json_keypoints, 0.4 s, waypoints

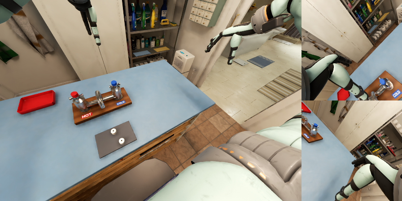R 321 -460 325, 0 0 -100, 100 0 0, 81, tips 13 -10 103, 18 89 104, 3 90 105. L 550 -76 358, 0 0 -100, -100 0 0, 81, tips 13 10 103, 18 -89 104, 3 -89 105. Base. Camera 130 -43 497, 52 -36 -78, -49 -87 6
{"right": {"points": [320.9, -460.6, 445.3, 270.4, -460.4, 325.4, 371.0, -460.4, 325.2], "thumb": [12.6, -10.3, 103.3], "index": [17.8, 89.0, 104.3], "middle": [3.4, 89.6, 105.3]}, "left": {"points": [550.3, -76.1, 477.5, 499.9, -75.8, 357.6, 600.5, -75.8, 357.5], "thumb": [12.7, 10.3, 103.3], "index": [17.8, -89.0, 104.3], "middle": [3.4, -89.5, 105.3]}, "base": [0.0, 0.0, 0.000]}

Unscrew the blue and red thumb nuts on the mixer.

{"right": {"points": [321.9, -461.4, 418.5, 271.3, -461.1, 298.6, 371.9, -461.0, 298.4]}, "left": {"points": [552.3, -76.1, 449.9, 501.7, -76.0, 330.0, 602.3, -75.9, 329.7]}}
